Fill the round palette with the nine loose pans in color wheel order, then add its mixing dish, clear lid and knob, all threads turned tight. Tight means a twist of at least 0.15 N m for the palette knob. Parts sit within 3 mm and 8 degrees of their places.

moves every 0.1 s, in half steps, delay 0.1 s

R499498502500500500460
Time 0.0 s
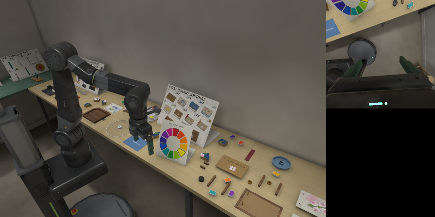C532 R467660425500600500560500420110e390566464

R509508501500498500460
R526522499500496500460
R550538495500492500500
R570554493498490499500
R581564493498488499460
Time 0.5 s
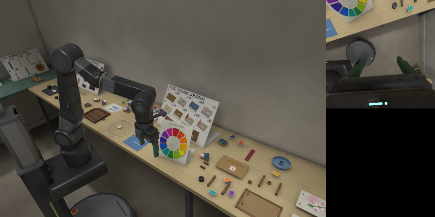C532 R475666424500600500563500423085e397568462

R584566492501488498469
R582564491501486498500
R582564491499486497500
R582564491498488499500
R582566491500488500500
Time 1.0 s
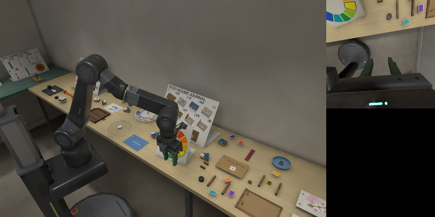C532 R497684422500600500572500431043e421579457

R584566492501488498500
R582564491499486497500
R582562491499486497500
R582564491499488497500
R582564491500488500500
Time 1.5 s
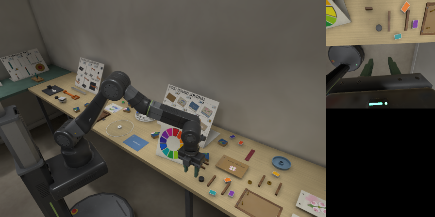C532 R520701420500600500580500440043e443598454

R582564491500488500500
R575558491499488497500
R563550491499490497500
R548534494499492497500
R530524497
